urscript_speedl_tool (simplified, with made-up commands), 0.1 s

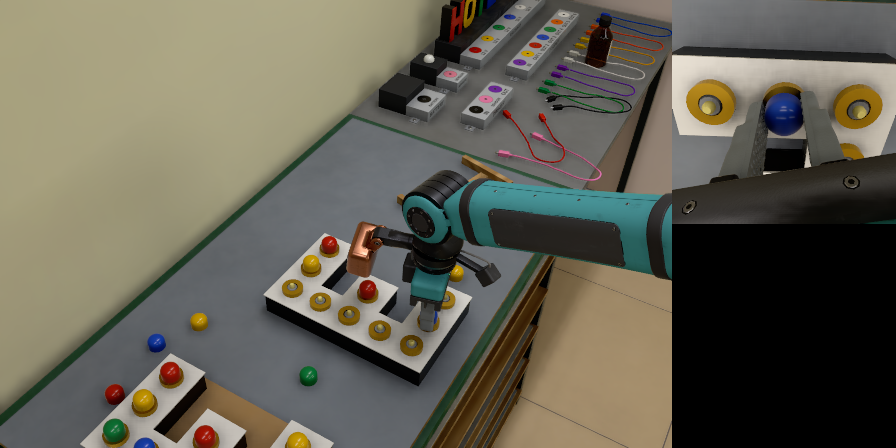R 135 856 756, 0 100 0, -31 0 -95, 27. Camera 927, -1 66 75, 100 2 0

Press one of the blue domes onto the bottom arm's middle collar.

speedl(in_tool([0.000, 0.000, 0.000, 0.00, 0.00, 0.00]), a=5)
rq_move(168)
